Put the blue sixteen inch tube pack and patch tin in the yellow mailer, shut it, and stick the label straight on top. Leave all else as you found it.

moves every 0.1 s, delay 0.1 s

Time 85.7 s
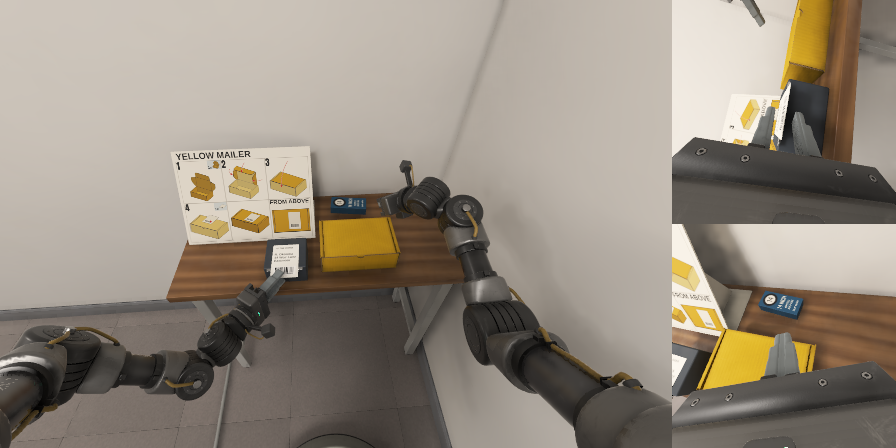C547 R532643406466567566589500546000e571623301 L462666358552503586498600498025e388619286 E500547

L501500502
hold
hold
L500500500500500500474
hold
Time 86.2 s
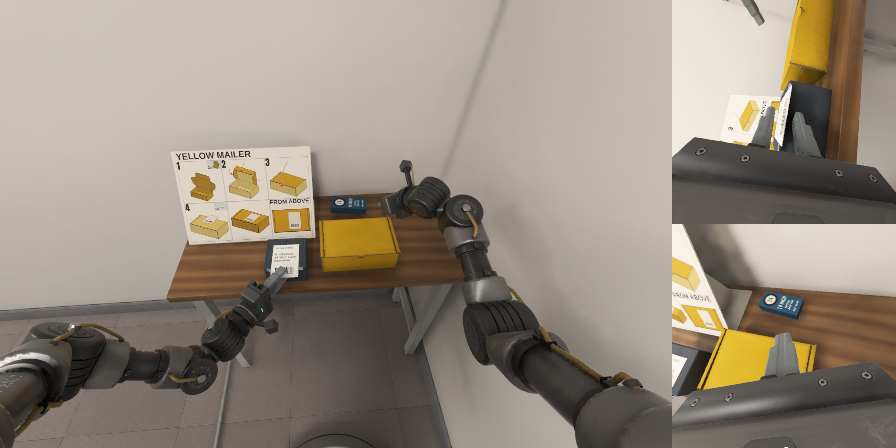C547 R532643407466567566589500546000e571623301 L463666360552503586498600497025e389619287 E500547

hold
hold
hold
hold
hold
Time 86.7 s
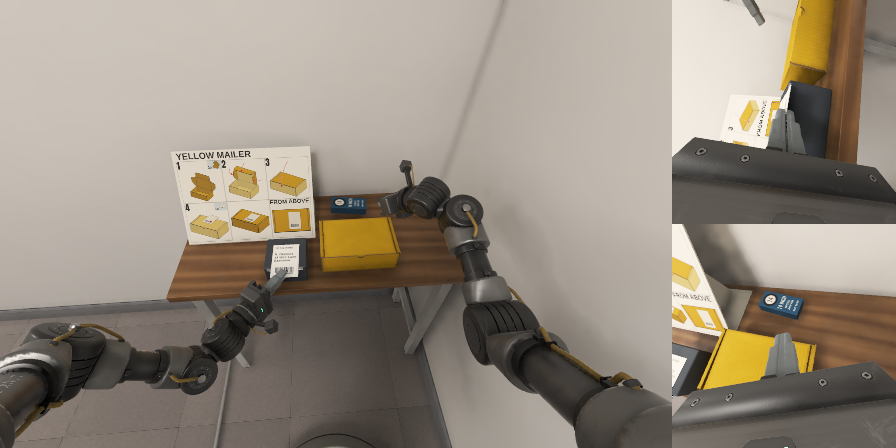C547 R532643407466567566589500546000e571623301 L463666360552503586498600498000e389619287 E500547

hold
L500500497
L500499495
L501497490
L501493487
L501488484
L501482483
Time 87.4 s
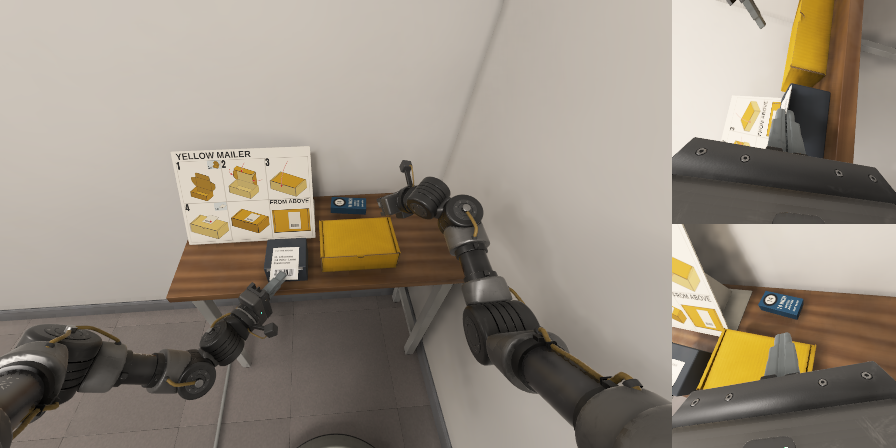C547 R532643407466567566589500546000e571623301 L463665357552503586498600497000e387619286 E500547

L502474484
L506469488e489488504
L515468497e497489511
L527469506e508493516
L539477517499500500500e522499521
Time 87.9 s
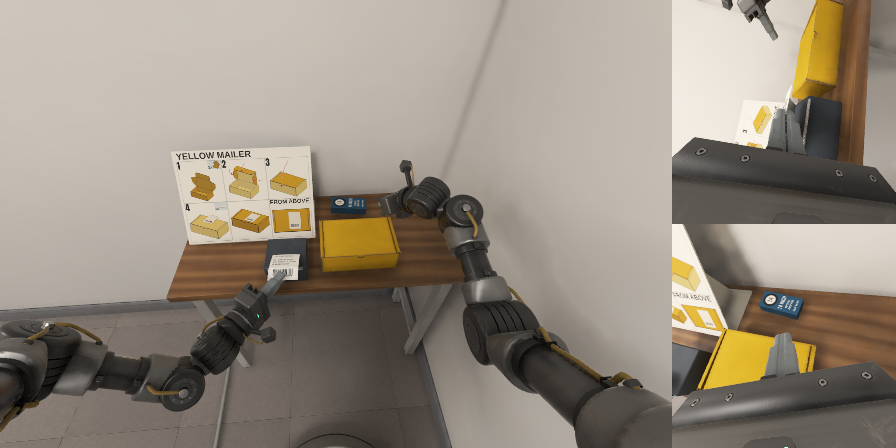C547 R532643407466567566589500546000e571623301 L466653351551503586498600497000e382614287 E500547

L547486524e533504524
L551495529e542507524
L552500530e546508522
L551503531e548507520
L550505531e550507517
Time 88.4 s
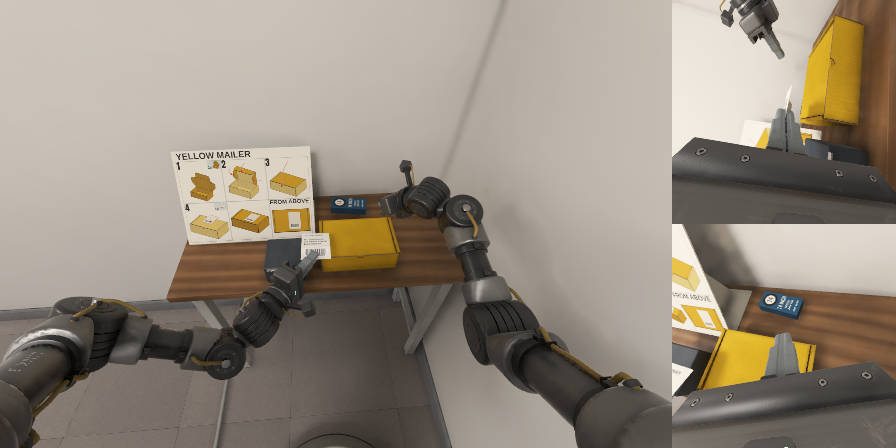C547 R532643407466567566589500546000e571623301 L489647362552504586498600497000e398616298 E500547

L550506531e552505515
L548507531500499500500e553504512
L544506530
L539504527
L528502520
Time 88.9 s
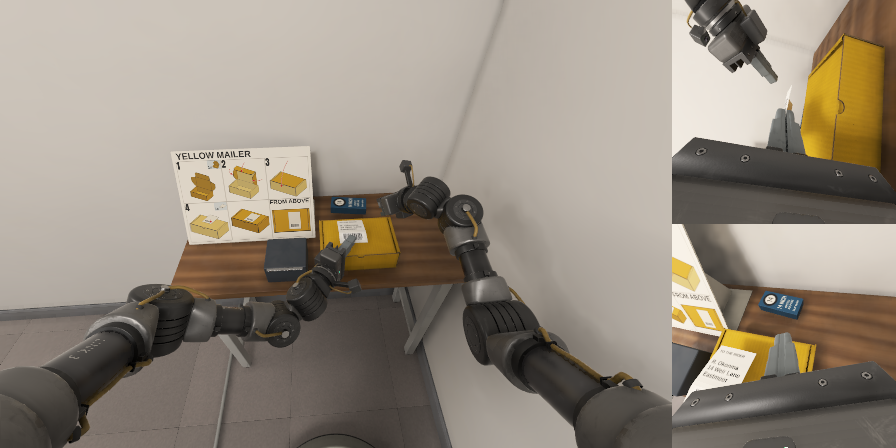C547 R532643406466567566589500546000e571623301 L513649378551503586498600497000e424619305 E500547

L518502513500500500500
L508501506
L503501502
hold
hold
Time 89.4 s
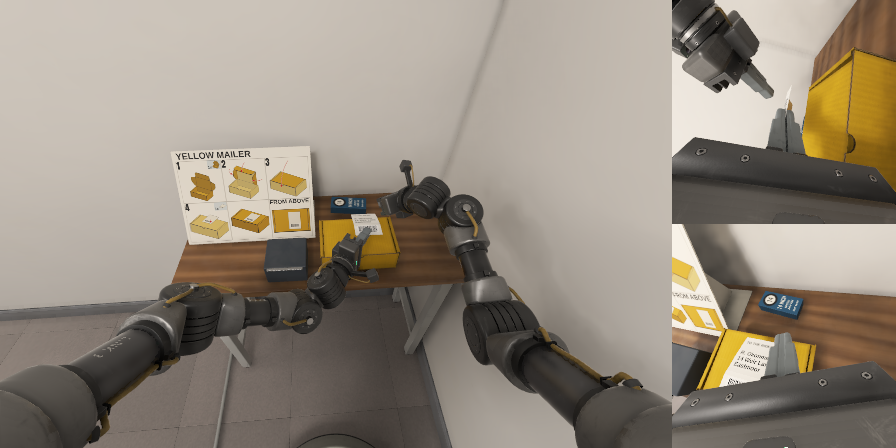C547 R532643407466567566589500546000e571623301 L522650384551503586498600497000e435619305 E500547

hold
L499504500
L499510500
L500518499
L500523499
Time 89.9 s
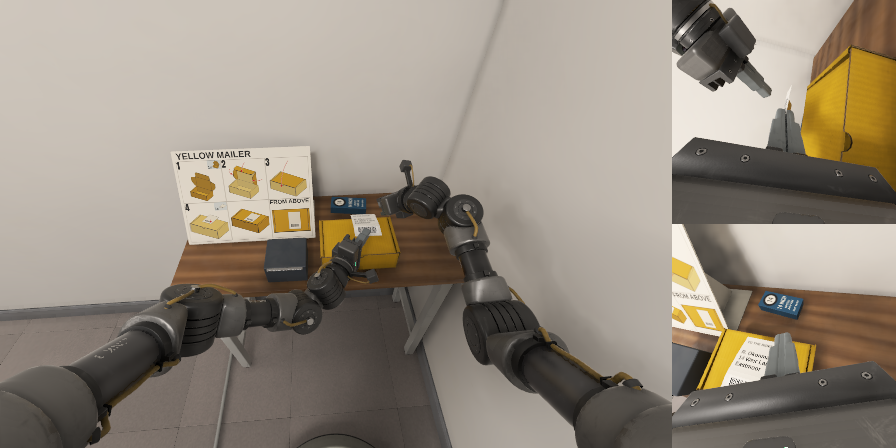C547 R532643407466567566589500546000e571623301 L521652384551503586498600497000e435619305 E500547

R499501500 L500523498
R498503500 L500520498
R493510500 L500515498
R488518499 L500510499
R482527499 L500504499
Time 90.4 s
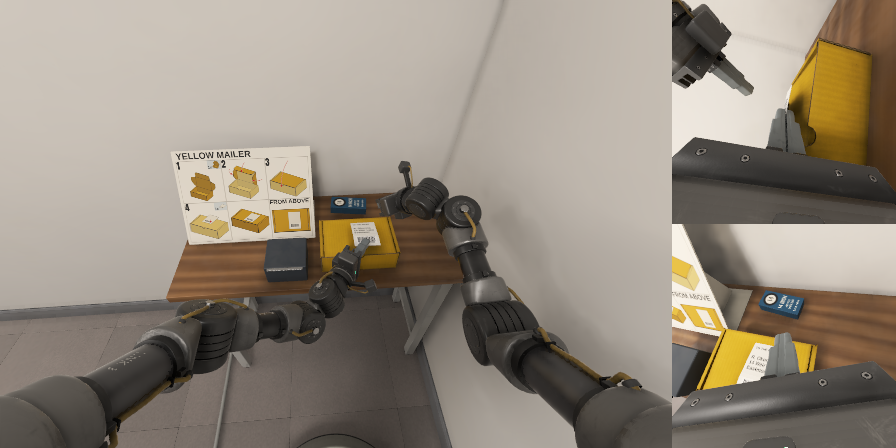C547 R531645407466567566589500546000e571623301 L521662384551503586498600497000e442624300 E500547

R478532499
R479532500
R482529500
R487524500
R492519499 L500500500
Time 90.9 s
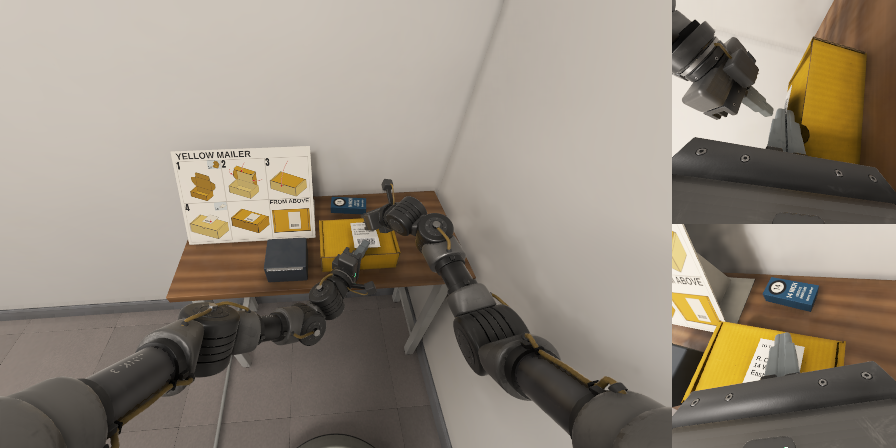C547 R522659407466567566589500546000e567626299 L522663383551503586498600497000e443625299 E500547

R496512499
R499507499
R500504500
hold
hold
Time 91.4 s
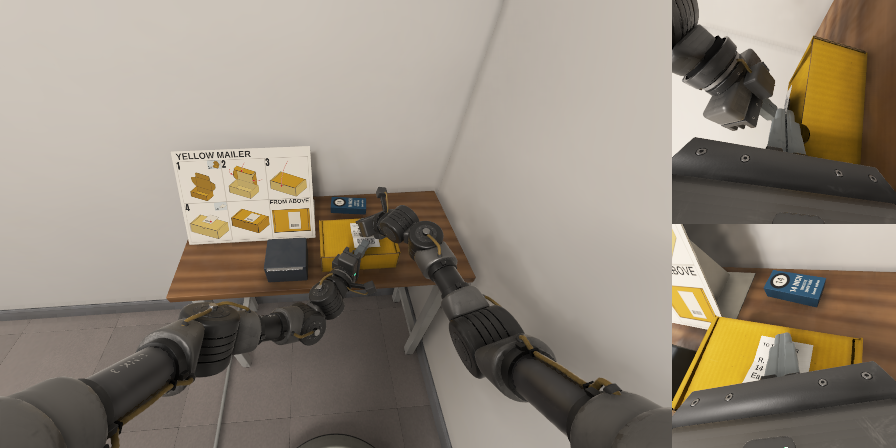C547 R519664407466566567589500546000e565626299 L521663384551503586498600497000e443625299 E500547

R500505499 L500500499500500500512
L500499499
L501497498
L501499495
L501499488
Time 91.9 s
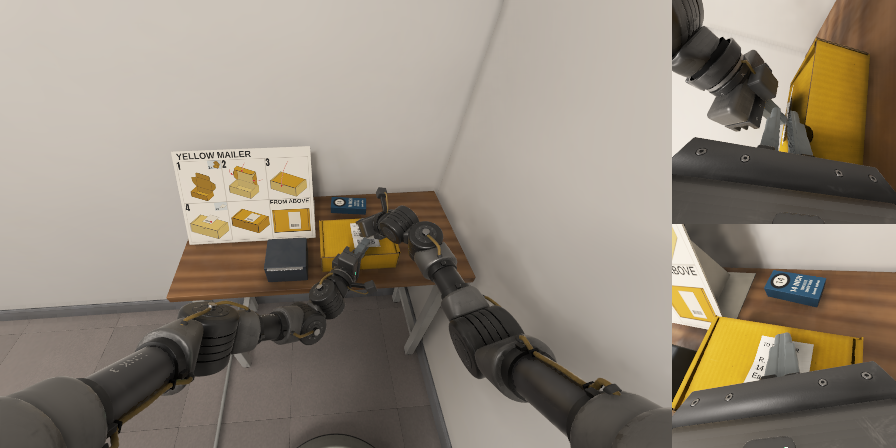C547 R519664407466566567589500546000e566626299 L522662384551503586498600498012e442624300 E500547

L502498480e489501499
L502498473e489502498
L501498473
L500501479
L497503487
